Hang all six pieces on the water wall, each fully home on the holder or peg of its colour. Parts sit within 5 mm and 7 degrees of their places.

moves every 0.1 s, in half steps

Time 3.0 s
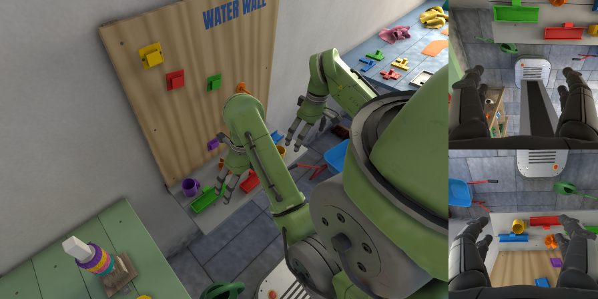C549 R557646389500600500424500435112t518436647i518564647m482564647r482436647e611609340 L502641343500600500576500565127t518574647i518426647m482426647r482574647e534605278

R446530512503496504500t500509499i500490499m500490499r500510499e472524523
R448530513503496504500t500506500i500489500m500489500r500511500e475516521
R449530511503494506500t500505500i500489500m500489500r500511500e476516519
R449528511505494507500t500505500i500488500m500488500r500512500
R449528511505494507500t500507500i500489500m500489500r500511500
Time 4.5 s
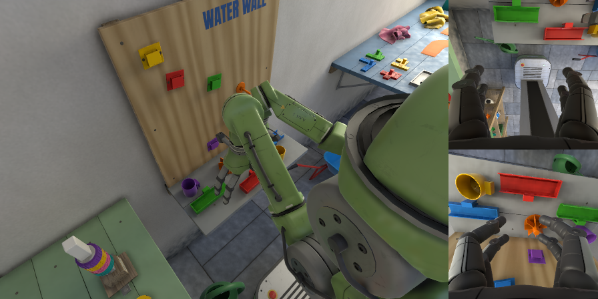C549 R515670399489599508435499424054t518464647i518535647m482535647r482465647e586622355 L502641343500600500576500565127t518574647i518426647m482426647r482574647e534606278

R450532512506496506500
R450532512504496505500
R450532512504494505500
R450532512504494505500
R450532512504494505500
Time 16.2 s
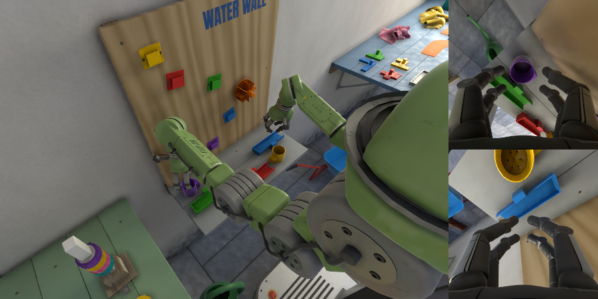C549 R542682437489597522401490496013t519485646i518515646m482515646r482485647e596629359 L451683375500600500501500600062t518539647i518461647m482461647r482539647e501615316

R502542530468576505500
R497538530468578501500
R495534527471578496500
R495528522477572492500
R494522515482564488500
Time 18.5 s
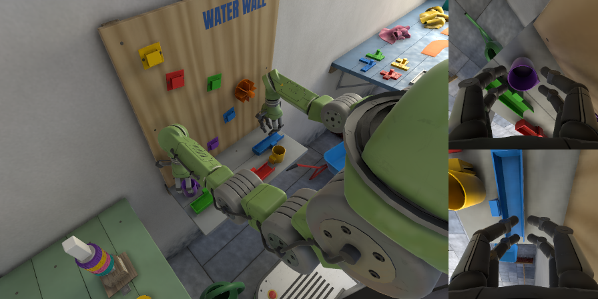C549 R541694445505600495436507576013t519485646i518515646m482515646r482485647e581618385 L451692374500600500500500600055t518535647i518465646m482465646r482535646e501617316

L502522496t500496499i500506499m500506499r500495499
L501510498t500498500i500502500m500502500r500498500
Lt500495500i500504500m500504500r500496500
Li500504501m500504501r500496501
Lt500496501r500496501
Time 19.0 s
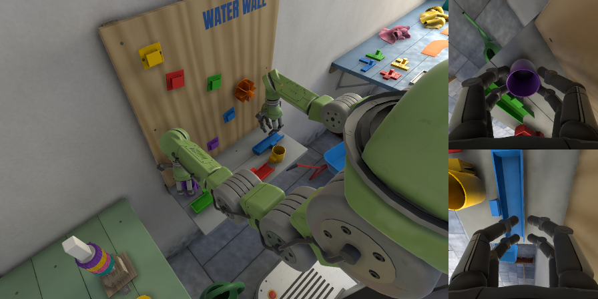C549 R541694445505600495435507576013t519485646i518515646m482515646r482485647e581618384 L451695374500600500500500600044t518530646i518470646m482470646r482530646e501617316

Lt500496500i500504500m500504500r500496500
Lt500498499i500504499m500504499r500496499
Lt500495498i500509497m500509497r500491497
L501496498t500492497i500513496m500514496r500487496
L501484498500496500500t500492498i500512497m500513497
L501474498500488500500m500512497
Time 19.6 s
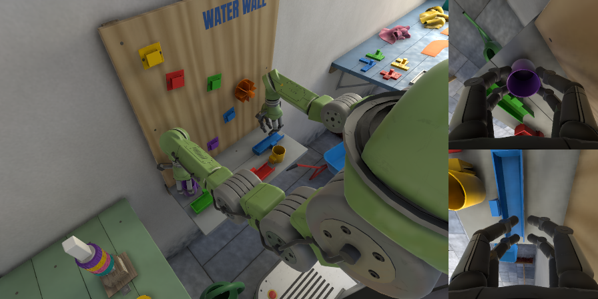C549 R541694445505600495435507576013t519485646i518515646m482515646r482485647e581618385 L451695374500600500499500600038t519527646i518473646m482473646r482528646e501617316

L502474496500464500500
L504480493500440500500
L507486490500420500500
L508490489500410500500
L508494489500408500500
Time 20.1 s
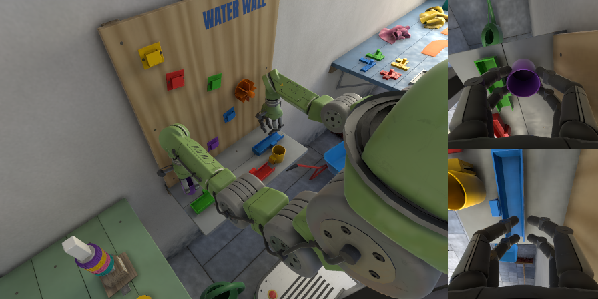C549 R541694445505600495435507576013t519485646i518515646m482515646r482485647e581618385 L452690373500600500445500584038t519527646i518473646m482473646r482528646e503619314

L508496489500408500500
L506498492500408500500
L506500494500408500500
L500500500500408500500
L494502506501408498500
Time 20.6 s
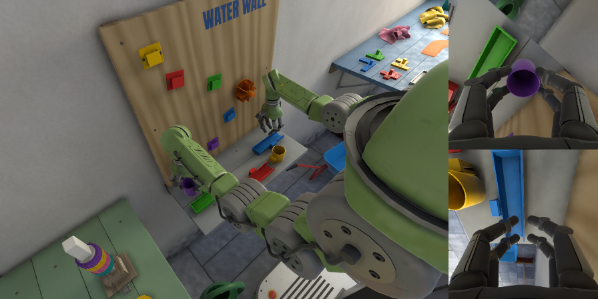C549 R541694445505600495435507576013t519485646i518515646m482515646r482485647e580618385 L454690372499600500401499514038t519527646i518473646m482473646r482528646e504621313

L490506510501412498500
L486508513500418500500
L490508510500436500500
L494510506500458500500
L499516502500478500500
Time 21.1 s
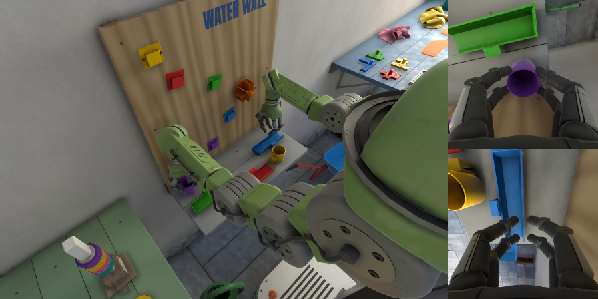C549 R541694445505600495435507576013t519485646i518515646m482515646r482485647e580618385 L451692375500600500412500452038t519527646i518473646m482473646r482528646e501619316

L501520498502492501500t500495499i500508498m500509498r500491498
L501512498t500498500i500503500m500503500r500497500
Lt500501500i500499500m500499500r500501500
L501498498t500501500i500499500m500499500r500501500
Lt500502500i500498500m500498500r500502500
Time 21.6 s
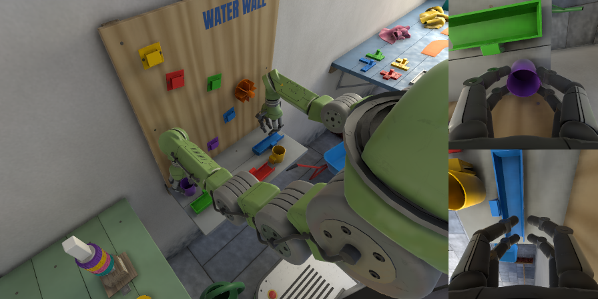C549 R541694445505600495435507576013t519485646i518515646m482515646r482485647e581618384 L451695375500600500414500449042t519529646i518472646m482471646r482530646e500619316

Lt500502500i500498500m500498500r500502500
Lt500506500i500493500m500494500r500506500
Lt500508500i500491500m500491500r500508500
Lt500507500i500492500r500507500
hold
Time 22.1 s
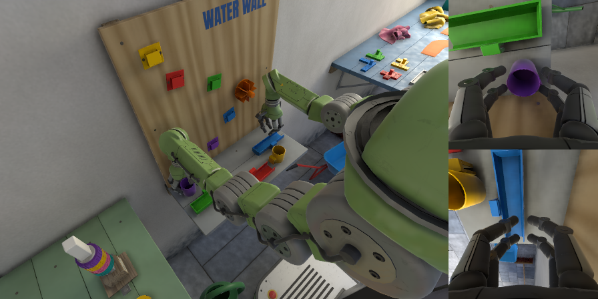C549 R541694445505600495435507576013t519485646i518515646m482515646r482485647e580618385 L451695375500600500414500449059t519538646i518463646m482463646r482537646e500619316

hold
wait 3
L501498498499502502500
L503498499496514503500
L503500499493528505500
L503500499490534506500
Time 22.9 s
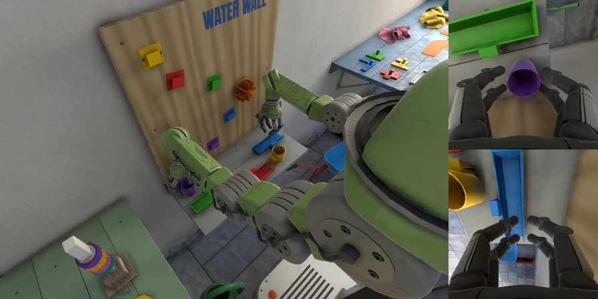C549 R541694445505600495435507576013t519485646i518515646m482515646r482485647e580618385 L451695375499600499411498455061t519538646i518462646m482462646r482538646e501619317

L503500499489536508500
L503500499488544510500
L503502499487552511500
L505502498484556512500
L505502498484560514500
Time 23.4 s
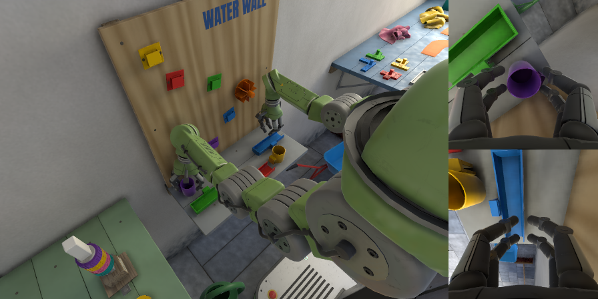C549 R541694445505600495435507576013t519485646i518515646m482515646r482485647e581618384 L451696375486598489401486500061t519538646i518462646m482462646r482538646e504618320

L504502497484562514500
L504502497484560514500
L504502497484560514500
L504502497484560514500
L504502497484560512500
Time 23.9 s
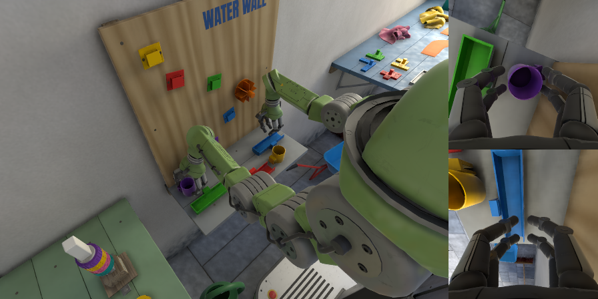C549 R541694445505600495435507576013t519485646i518515646m482515646r482485647e580618385 L451697375469594487416480551061t519538646i518462646m482462646r482538646e510622318

L505504496483560511500
L504502497484560514500
L502502496484560514500
L503504495484562514500
L504504497484560512500
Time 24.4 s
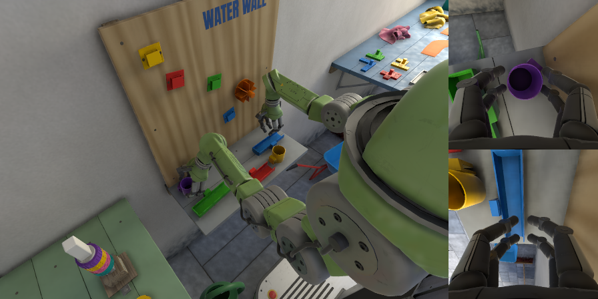C549 R541694445505600495435507576013t519485646i518515646m482515646r482485647e580618385 L451698375452587496465485592061t519538646i518462646m482462646r482538646e517627310

L502502496484558512500
L502500496487554511500
L503502495488544510500
L500502496491536509500
L499502497492534507500
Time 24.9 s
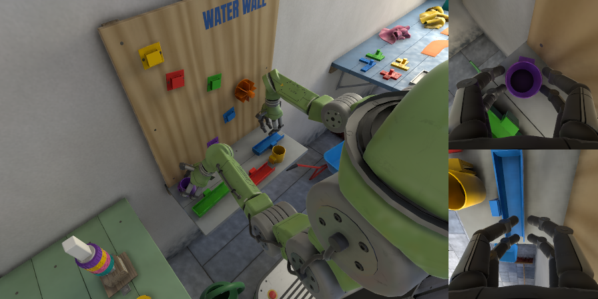C549 R541694445505600495435507576013t519485646i518515646m482515646r482485647e580618385 L451698375445583509510496599061t519538646i518462646m482462646r482538646e521631302

L502502496492532507500
L501500498495520504500
L501498498
hold
hold
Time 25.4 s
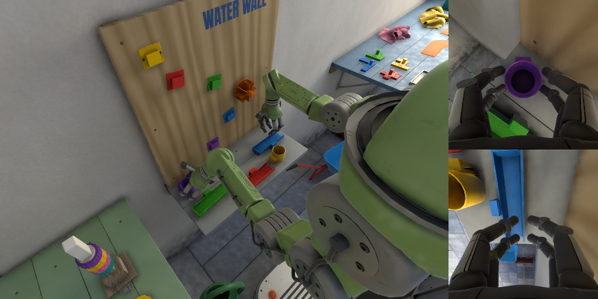C549 R541694445505600495435507576013t519485646i518515646m482515646r482485647e580618385 L451699375444582514525500597061t519538646i518462646m482462646r482538646e522631299

L500500500500500500500
L498502499500502500500t500497500i500503500m500503500r500497500
Lt500492500i500508500m500508500r500492500
Lt500488500i500512500m500512500r500488500
Lt500499500i500502500m500503500r500497500
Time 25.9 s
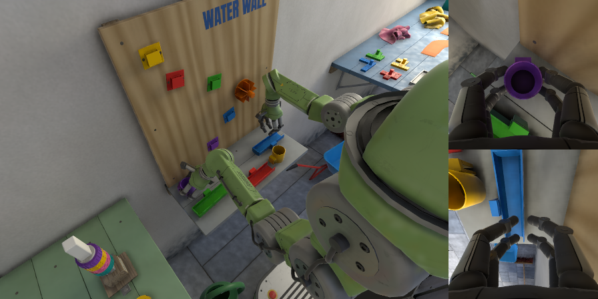C549 R541694445505600495435507576013t519485646i518515646m482515646r482485647e580618385 L451699375444582515526500597046t519530646i518469646m482469647r482531647e522631299

Lt500496500i500507499m500507499r500493499
Lt500493498i500512497m500512497r500488497
L501496498t500491498i500513497m500514497r500486497
L501484498
L503468499500504500500m500512497
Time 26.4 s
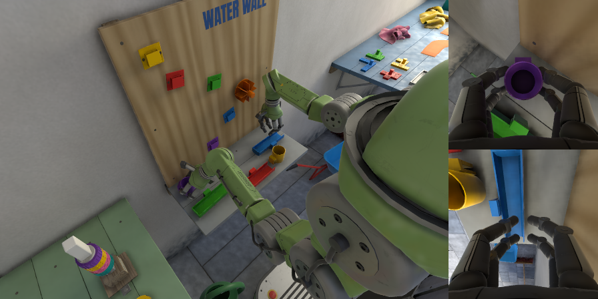C549 R541694445505600495435507576013t519485646i518515646m482515646r482485647e580618385 L451697375444582515526500597044t519530646i518470646m482470646r482530646e522631299

L513454509499514497500
L528448520497524496500
L554452540497530496500
L576462557497532496500
L587468567497530496500
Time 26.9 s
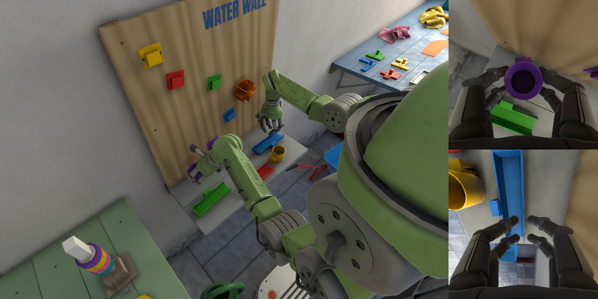C549 R541693445505600495435507576013t519485646i518515646m482515646r482485647e580618385 L464686385452584526548501588044t519530646i518470646m482470646r482530646e525630298

L592472570497530496500
L592474570500530496500
L587472567502532496500
L569464553501534498500
L550462534501534498500
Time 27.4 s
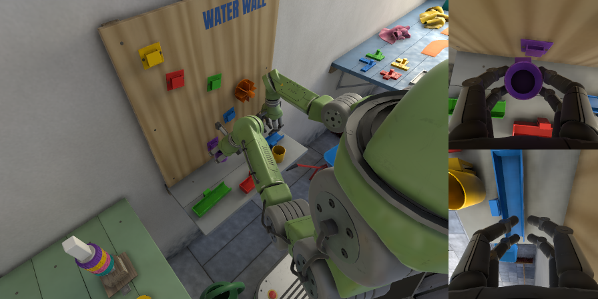C549 R541694445505600495435507576013t519485646i518515646m482515646r482485647e580618385 L485679402461585536569501572044t519530646i518470646m482470646r482530646e528627304

L527460517501522498500
L509464505
L500476500
hold
L499498497
hold
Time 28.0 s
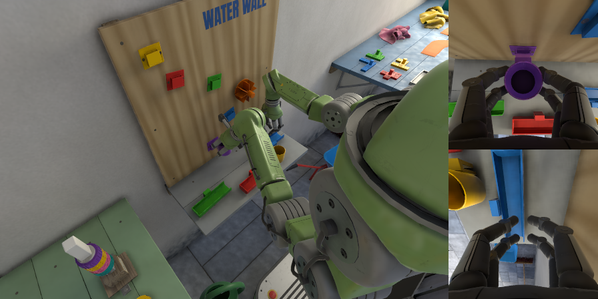C549 R541694445505600495435507576013t519485646i518515646m482515646r482485647e580618385 L488672404465585540576500565044t519530646i518470646m482470646r482530646e528626304

hold
hold
L490492506504502502500
L480488516507504504500
L478492520507504504500
L482504517504504502500
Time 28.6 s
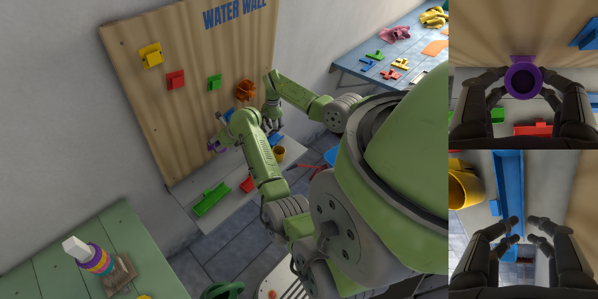C549 R541694445505600495435507576013t519485646i518515646m482515646r482485647e580618385 L484671408465583544577499564044t519530646i518470646m482470646r482530646e527626306

L488510510
L496514503
L501516498502500501500
L501514498
L499514497
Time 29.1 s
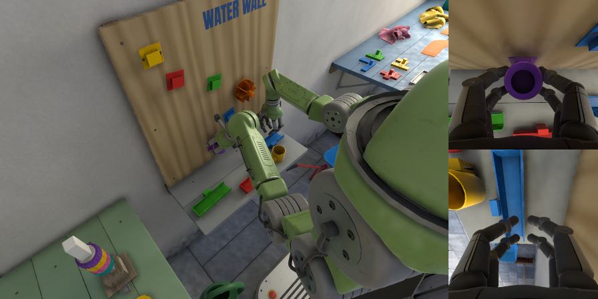C549 R541694445505600495435507576013t519485646i518515646m482515646r482485647e580618385 L483675409465582544578499563044t519530646i518470646m482470646r482530646e526626306

L498514499
L501510498
L501502498
hold
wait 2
L501510498
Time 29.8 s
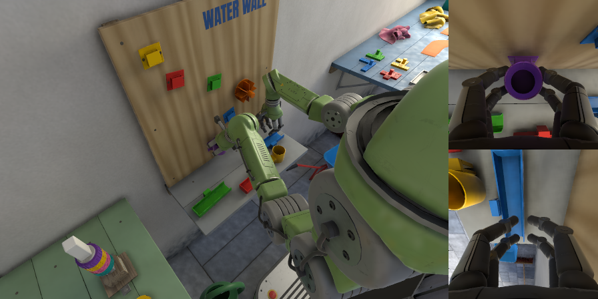C549 R541694445505600495435507576013t519485646i518515646m482515646r482485647e580618385 L483677409465582545578499563043t519530646i518470646m482470646r482530646e526627307

L501522498t500495499i500508498m500509498r500490498
L499520497t500498500i500503500m500503500r500497500
L499508497t500501500i500499500m500499500r500501500
L501500498t500501500i500499500m500499500r500501500
Lt500502500i500498500m500498500r500502500
